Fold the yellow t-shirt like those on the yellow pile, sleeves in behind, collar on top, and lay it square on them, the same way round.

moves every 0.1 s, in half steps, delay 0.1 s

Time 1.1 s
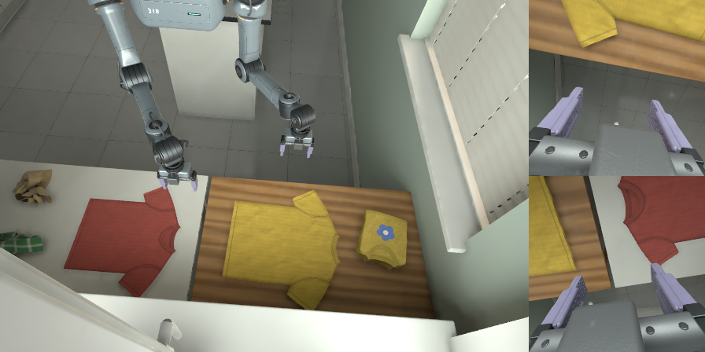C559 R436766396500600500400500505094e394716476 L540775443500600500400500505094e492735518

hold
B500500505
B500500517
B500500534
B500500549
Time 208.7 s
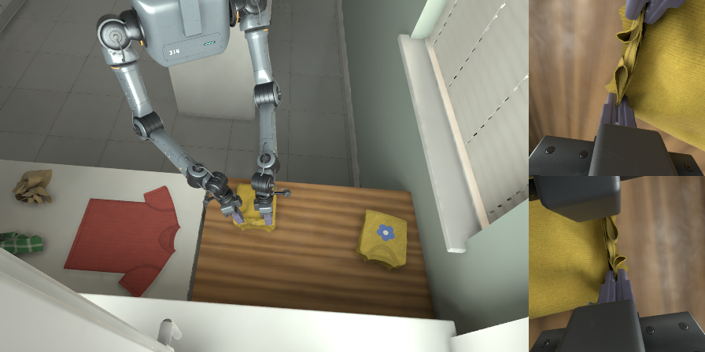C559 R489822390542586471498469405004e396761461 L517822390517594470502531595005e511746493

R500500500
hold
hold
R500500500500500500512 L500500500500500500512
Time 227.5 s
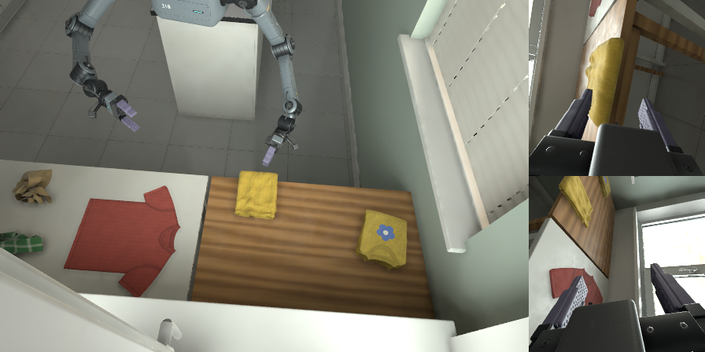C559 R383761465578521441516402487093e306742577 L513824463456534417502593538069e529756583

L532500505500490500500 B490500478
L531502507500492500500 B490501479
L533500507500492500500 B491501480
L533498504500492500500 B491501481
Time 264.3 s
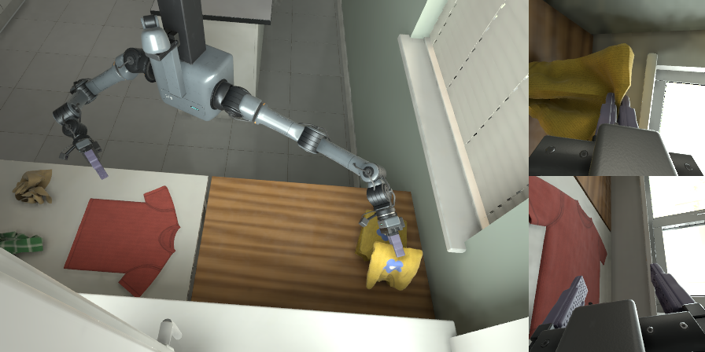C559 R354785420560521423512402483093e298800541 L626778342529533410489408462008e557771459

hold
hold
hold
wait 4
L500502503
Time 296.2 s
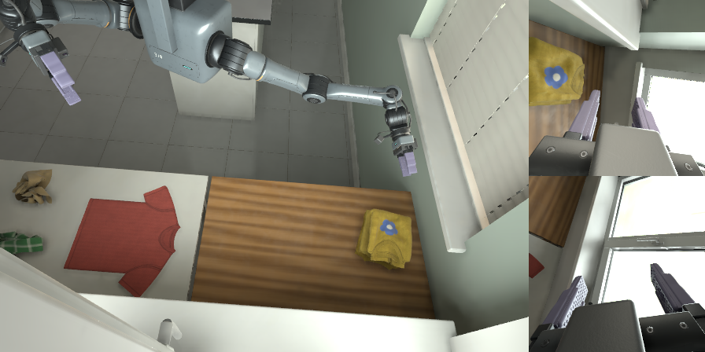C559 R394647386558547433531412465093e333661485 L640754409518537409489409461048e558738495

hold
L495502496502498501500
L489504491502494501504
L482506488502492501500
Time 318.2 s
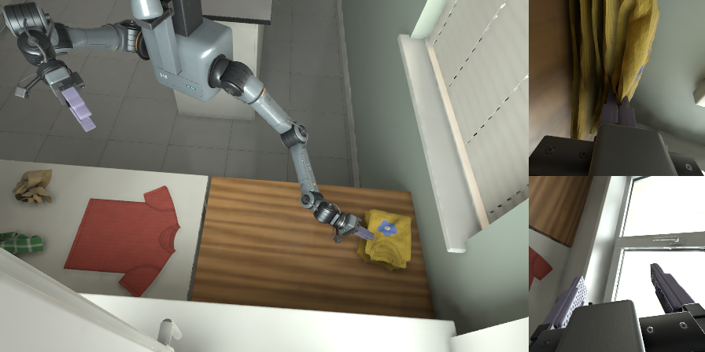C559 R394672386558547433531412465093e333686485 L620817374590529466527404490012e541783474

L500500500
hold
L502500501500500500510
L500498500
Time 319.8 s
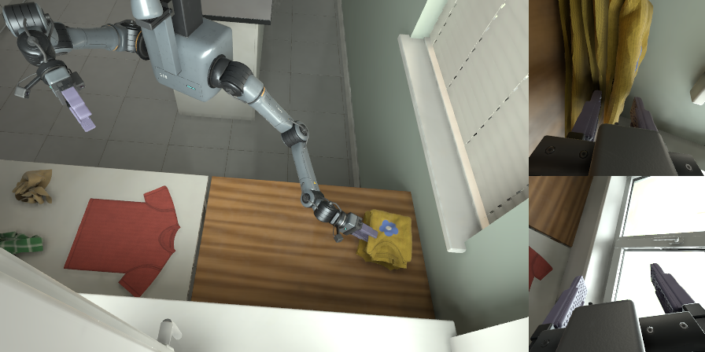C559 R394672386558547433531412465093e333686485 L619815374589529466527404490044e543783474

L487500503
L490500502
L490500502
L489500504
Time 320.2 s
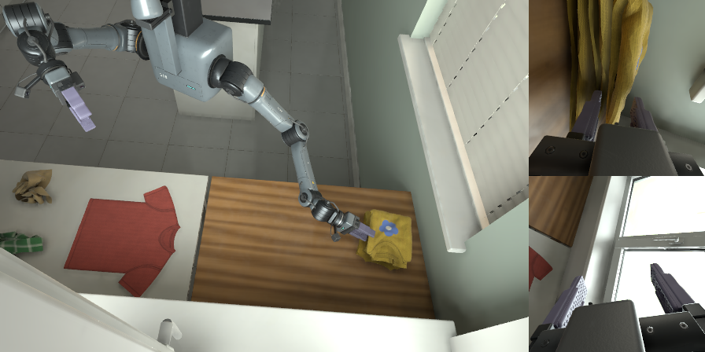C559 R394672386558547433532412465093e333686485 L617814375589529466527404490044e543783476

L489500504
L489502504
L490500502
L490498502
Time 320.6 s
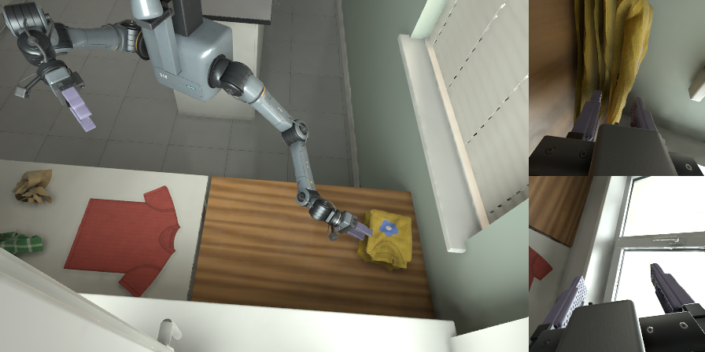C559 R394672386558547433531412465093e333686485 L614815375589529466527404490044e543783477

L490496502
L489496504
L490494502
L490494502
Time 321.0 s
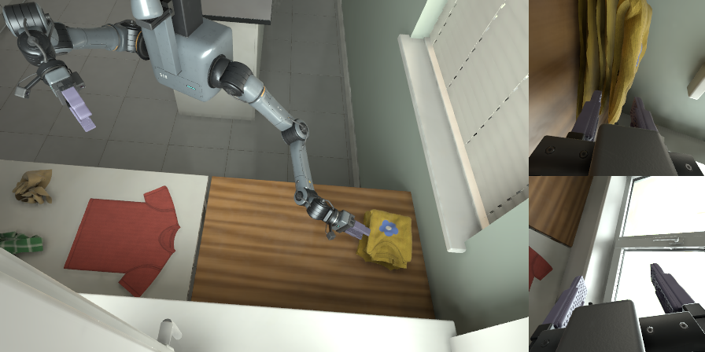C559 R394672386558547433531412465093e333686485 L612814376589529466527404490044e543783478

L490494502
L490494502
L493494502
L493496502
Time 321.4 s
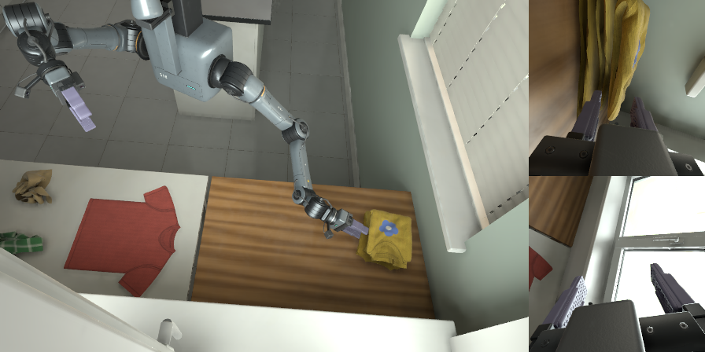C559 R394672386558547433531412465093e333686485 L610812377589529466527404490044e543783479

L493496502e506494505
L494498501
hold
L500500500
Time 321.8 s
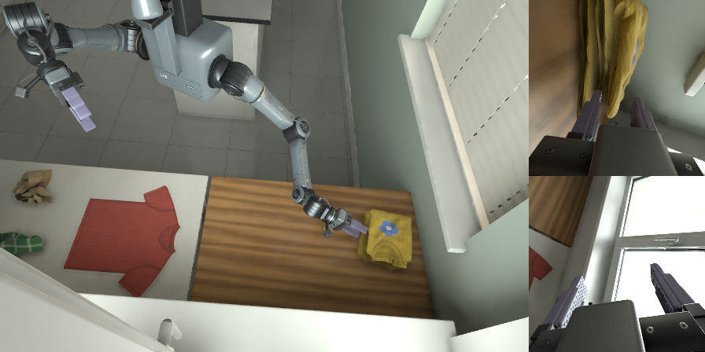C559 R394672386558547433531412465093e333686485 L609812377589529466527404490044e544783479

hold
hold
L496496502502502501503
L487492503500504503507
L482484503502506504500
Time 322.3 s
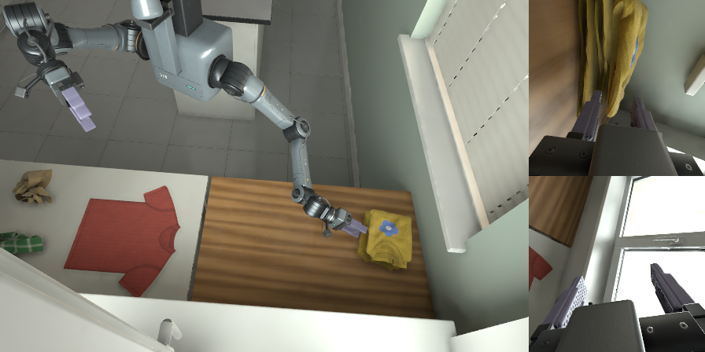C559 R394672386558547433531412465093e333686485 L608811377589530465527404489044e544782480

L478478505503506505512
L476474504503506505500
L475472502505508507506
L477470502505508507500e502500523
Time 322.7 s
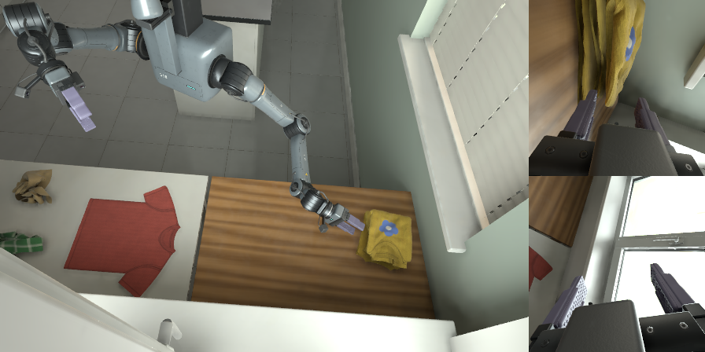C559 R394672386558547433531412465093e333686485 L603806378586534462531406485062e545783484

L480466502504508508506e501502521
L482464500504510508500
L482462500505510507506
L482460500505510507500
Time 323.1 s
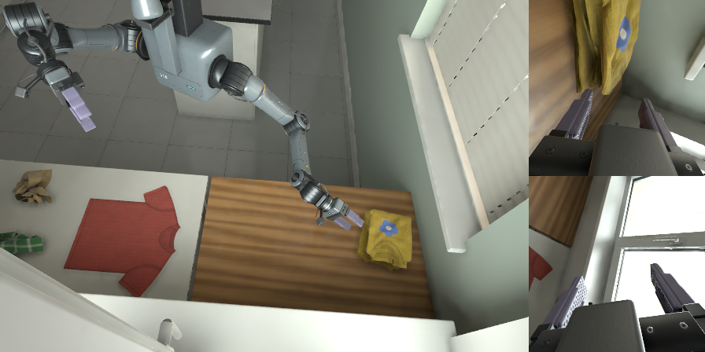C559 R394672386558547433531412465093e333686485 L599799378581540457535408480074e544784489

L483456499504508508506
L486454499504508508500
L487452497504510508506
L487450497505510509500e466526475
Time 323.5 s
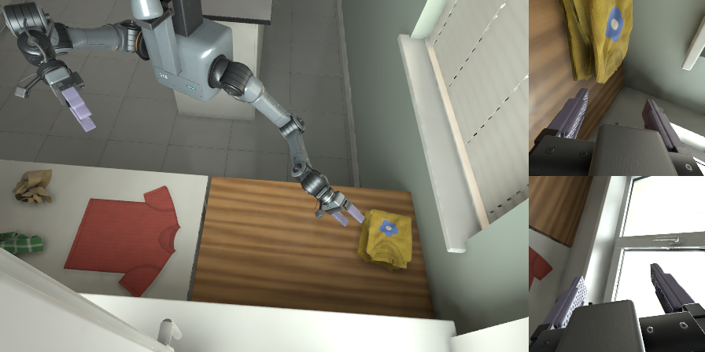C559 R394672386558547433531412465093e333686485 L595789378575546453539411474086e540788489

L487446497504510508506
L490446497505510507500
L493450496505508507500
L494460498503506505500
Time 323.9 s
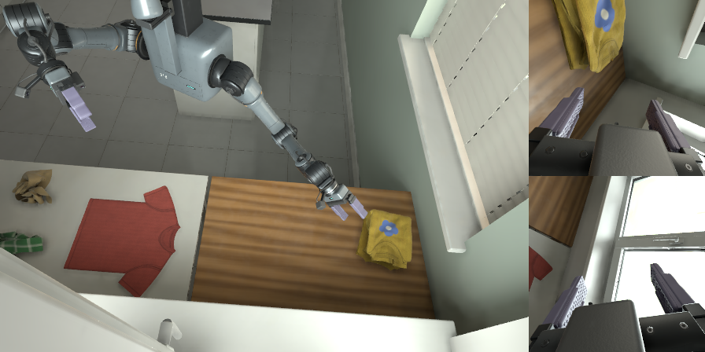C559 R394672386558547433531412465093e333686485 L592777378569552449542415468092e532794482

L497472497502504504500
L498486499
hold
hold
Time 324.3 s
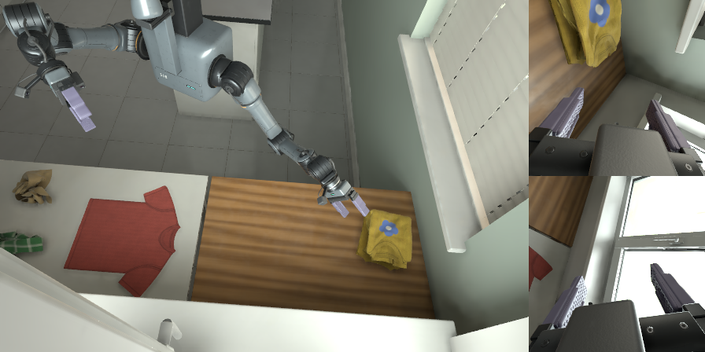C559 R394672386558547433531412465093e333686485 L592772377566555448543416466092e528795474

hold
L502510501498498499500
L500520503498498499495
L502532504498496496500
L502542504497494495489
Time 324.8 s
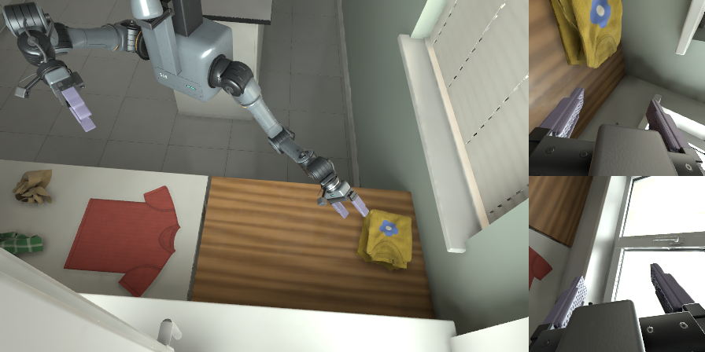C559 R394672386558547433531412465093e333686485 L592774378567554449543416467092e529795476

L506548505495492493500
L507552504495490493494e543472551
L510552503496490492500
L513550503496492492494
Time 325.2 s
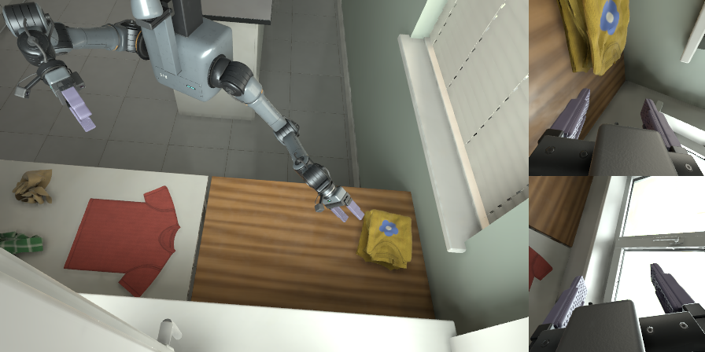C559 R394672386558547433532412465093e333686485 L593785378572549451541413472075e536791487

L513546500495492493500
L513544500495490493494
L516542500496490492500
L517538501496492492494
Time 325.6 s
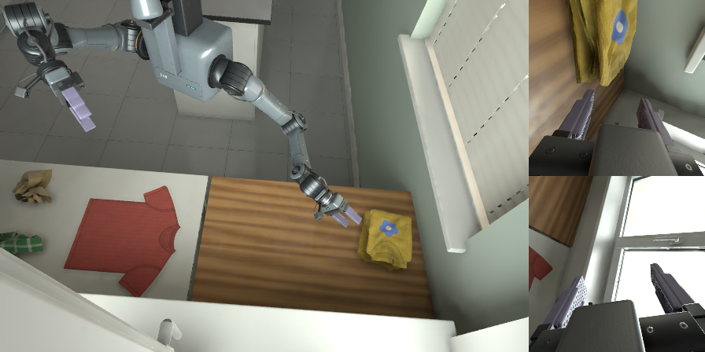C559 R394672386558547433532412465093e333686485 L596795379578543455537410478063e543785491

L518536500495492493500e517480488
L517534498495490493500e514482483
L520528498495492493500e508490481
L523526498497494495497
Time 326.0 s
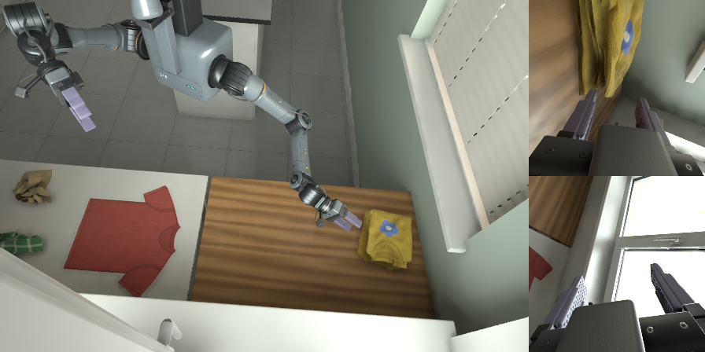C559 R394672386558547433531412465093e333686485 L600803379584537459533407483057e546781488

L525526498498494496500
L528526494498494496500
L533522491498496496500
L538520492498496496500
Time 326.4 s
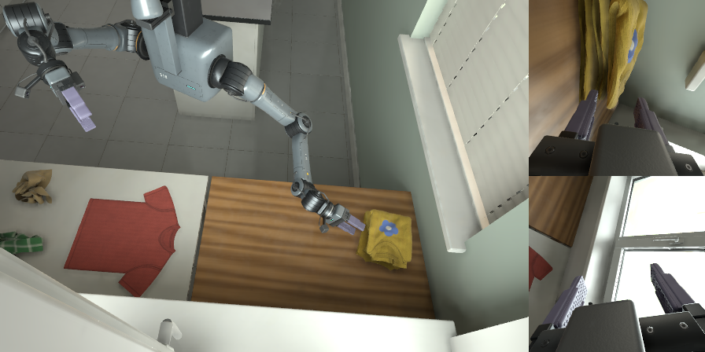C559 R394672386558547433531412465093e333686485 L605809378587533463530406487054e546781484

L536516494498496496500
L532512493500496497497e497496479
L524508493498498499497e501496480
L517506496498498499497
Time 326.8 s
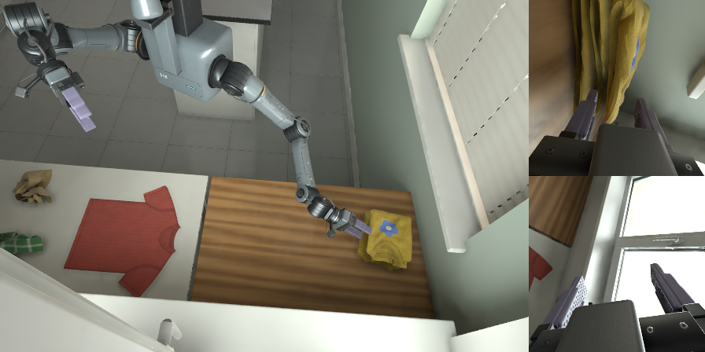C559 R394672386558547433532412465093e333686485 L613812376589530465528405489054e545782479

L508504499
hold
hold
hold
hold
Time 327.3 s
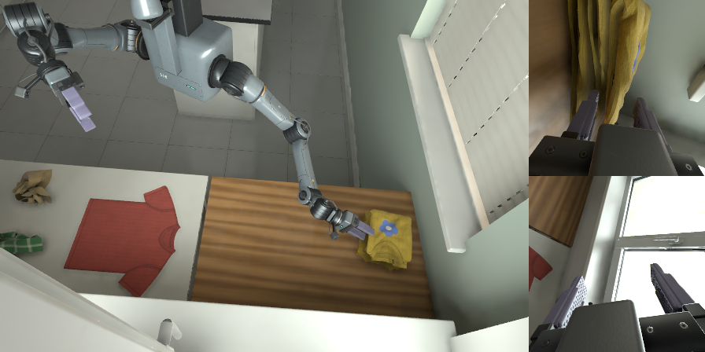C559 R394672386558547433531412465093e333686485 L616813376589529466527404490051e544781478

L504500498
L507500498
L513500497
L515500497
L514498496
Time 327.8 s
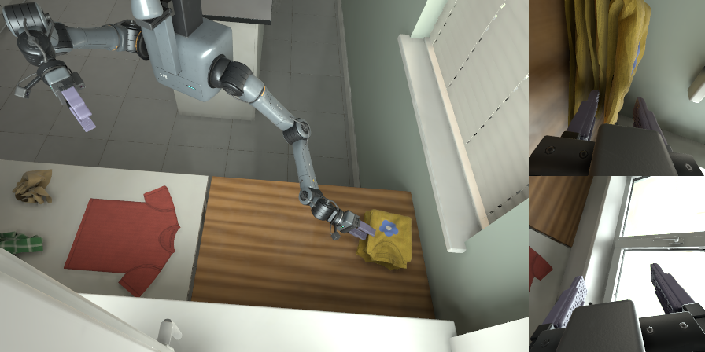C559 R394672386558547433531412465093e333686485 L617813375589529466527404490051e544782477

L514500496
L517500496
L515500497
L511500496
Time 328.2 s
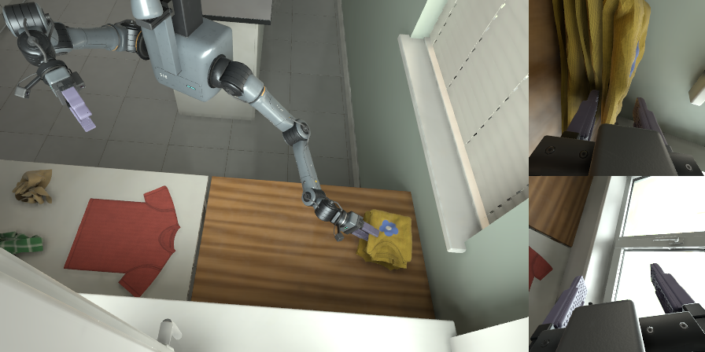C559 R394672386558547433531412465093e333686485 L621813374589529466527404490051e544781475

L508500496
L506500499
hold
hold
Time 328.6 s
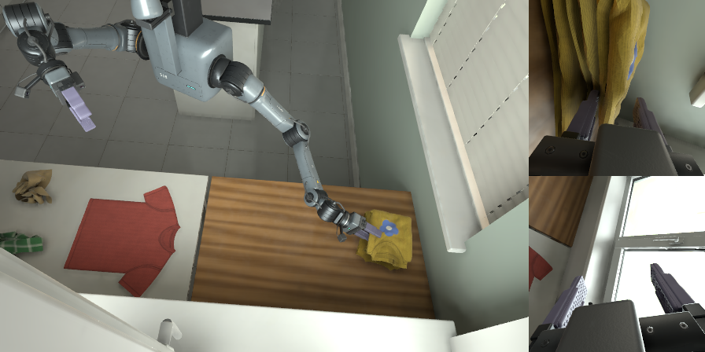C559 R394672386558547433531412465093e333686485 L622813374589529466527404490051e544781474

hold
L500496500
L500492500
L501490498
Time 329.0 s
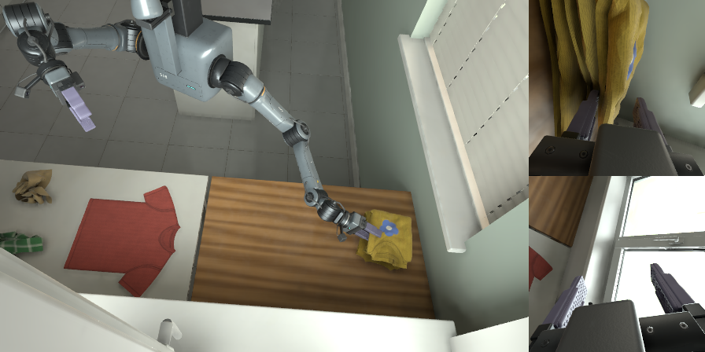C559 R394672386558547433531412465093e333686485 L622813374589529466527404490051e544781474

L503492500
L504492498
L504494498
L503496500e506492499
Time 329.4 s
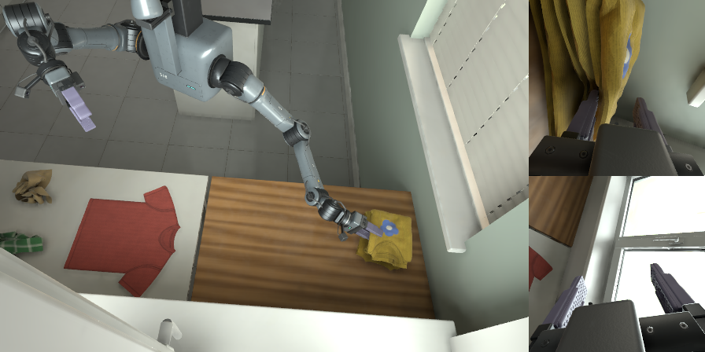C559 R394672386558547433531412465093e333686485 L623811373589529466527404490051e544781474

Le506494499
hold
hold
L500496500
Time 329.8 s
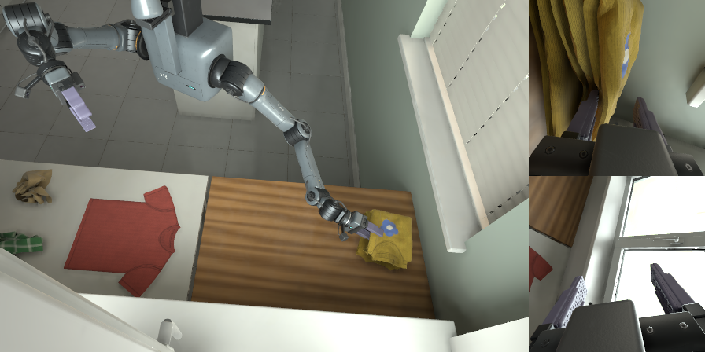C559 R394672386558547433531412465093e333686485 L623811374589529466527404490051e545780474

L501494498
L504492498
L505492497
L507492498
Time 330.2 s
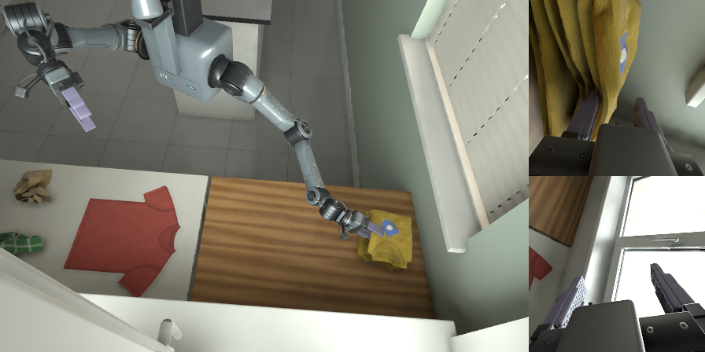C559 R394672386558547433531412465093e333686485 L624809373589529466527404490051e545780474

L510494498
L510498498
L508500496
L504500498
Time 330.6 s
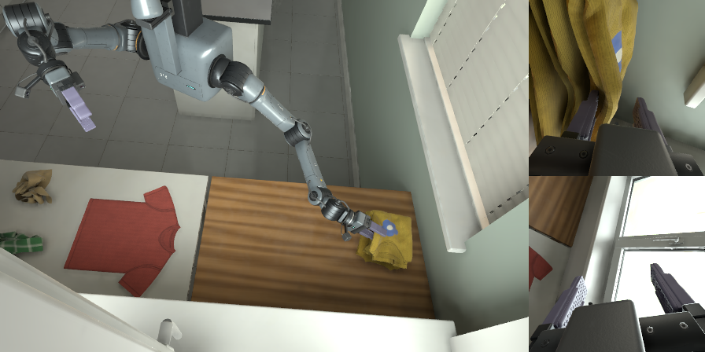C559 R394672386558547433531412465093e333686485 L626808373589529466527404490051e545779473

hold
hold
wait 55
L500502500
L502506501502500501500
